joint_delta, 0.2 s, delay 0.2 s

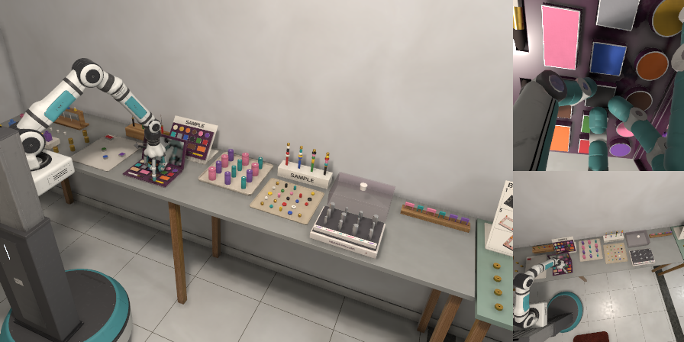R joints 24 48 98 0 34 20, 558 -225 32, 0 0 -100, 71 -70 1, 19, tips 0 -16 146, 100 -33 140, 10 15 146, -11 14 147, -90 -29 145. Torso joints 722. Base. Camera -910 -1374 1219, 78 32 -55, 40 -92 4

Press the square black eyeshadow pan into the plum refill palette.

R499505499500498500485t500507497i500500500m496495497r504495497l498499499 T499
